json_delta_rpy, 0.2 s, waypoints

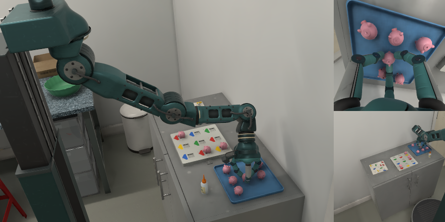R 590 -81 29, 0 0 -100, 22 98 0, 26, tips 0 -22 152, 18 10 152, -18 10 152. Base. Camera 251 -992 943, 7 84 -53, 98 -15 -11

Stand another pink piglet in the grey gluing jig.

{"arm": {"position": {"x": 0.6, "y": -0.4, "z": 8.9}, "rotation": {"roll": 0.0, "pitch": 0.0, "yaw": -0.3}, "grip": 0.08, "thumb": {"thumb_x": 0.0, "thumb_y": 6.8, "thumb_z": -2.7}, "index": {"index_x": -9.7, "index_y": -5.8, "index_z": -4.7}, "middle": {"middle_x": 9.7, "middle_y": -5.8, "middle_z": -4.7}}}
